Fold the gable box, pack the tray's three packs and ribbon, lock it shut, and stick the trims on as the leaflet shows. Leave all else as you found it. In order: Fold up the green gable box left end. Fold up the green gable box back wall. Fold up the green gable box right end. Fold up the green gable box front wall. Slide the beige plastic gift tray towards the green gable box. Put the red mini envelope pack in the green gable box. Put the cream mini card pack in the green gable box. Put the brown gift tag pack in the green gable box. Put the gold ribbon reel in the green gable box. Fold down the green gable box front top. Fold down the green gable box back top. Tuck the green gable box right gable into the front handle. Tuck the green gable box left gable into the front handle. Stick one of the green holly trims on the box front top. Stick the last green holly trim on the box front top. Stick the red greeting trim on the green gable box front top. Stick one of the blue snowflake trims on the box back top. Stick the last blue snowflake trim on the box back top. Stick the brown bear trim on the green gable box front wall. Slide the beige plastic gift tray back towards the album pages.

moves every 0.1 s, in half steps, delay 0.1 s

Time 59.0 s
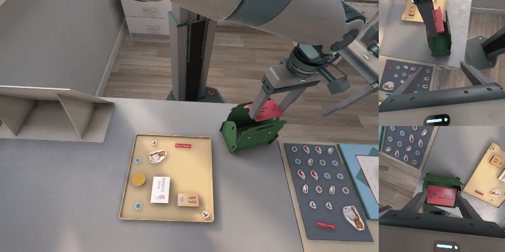C560 R565612329500600500403500474089e486514318 L605611342459591489474500597120e677561421

hold
hold
R496520504
R497546506500498500500
R497580506
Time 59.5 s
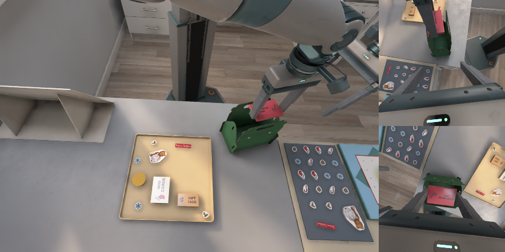C560 R565613329500600500403500474089e486515317 L604611342459591489474500597120e677561421

R496604504e525566492
R498620502e523572492
R498628502
R498628502
R498626502
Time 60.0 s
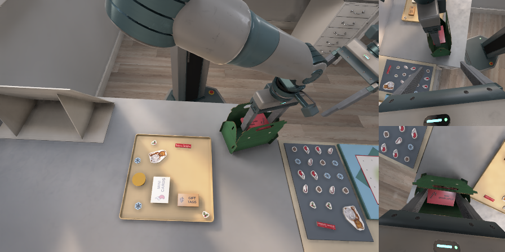C560 R565635329500600500404500473089e490527316 L604611342459591489474500597120e677561421

R496614500
R498598502
R498574502e518548504
R498552502e516536505
R498528500
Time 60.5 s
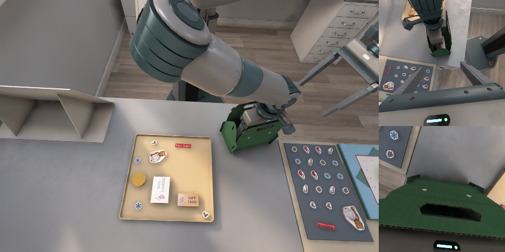C560 R565657329500600500404500473089e494543316 L604611342459591489474500597120e677561421

R498512500500500500514
R498504502500500500510
R498500502
hold
hold
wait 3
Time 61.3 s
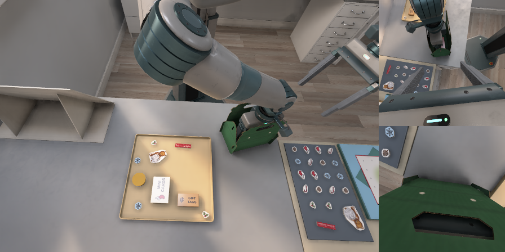C560 R565660329500600500404500473099e495545316 L604611342459591489474500597120e677561421

R496498500
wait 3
R498472502
R498440502
R498398500
R498370500e476418496
